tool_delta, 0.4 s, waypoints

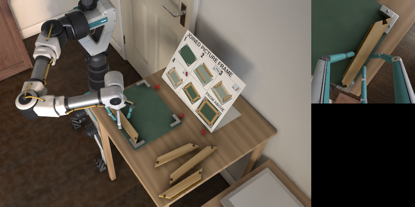R -156 1445 958, 3 100 1, -83 3 -56, 53, tips 0 -39 199, 25 18 198, -24 18 198. Base. Camera 2322, 1 81 59, 100 -1 0

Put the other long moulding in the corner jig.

R501500489500501500504t500503500i505501501m495500501
